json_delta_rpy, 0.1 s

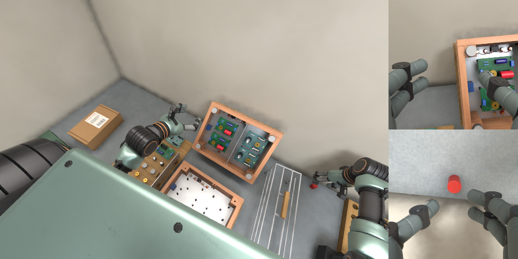R 551 -401 883, 14 0 -99, -2 100 0, 33, tips 0 -25 146, 12 24 146, -12 25 146. L 471 219 1121, 90 -20 -38, -25 -96 -10, 59, tips 0 39 146, 12 -37 147, -12 -37 147. Base. Camera 117 31 1609, 50 24 -83, 43 -90 0

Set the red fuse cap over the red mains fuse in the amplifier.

{"right": {"position": {"x": 0.5, "y": -0.2, "z": -3.0}}}
